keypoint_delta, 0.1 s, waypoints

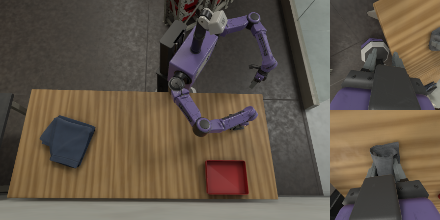R 565 1445 411, 0 100 0, 11 0 -99, 44. L 689 1395 687, -18 94 -29, -50 -34 -79, 45. Base. Camera 2274, 3 94 33, 100 -4 0

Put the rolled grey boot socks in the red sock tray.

R500494500501500489499500511 L499500499502501502502499502 B500500500
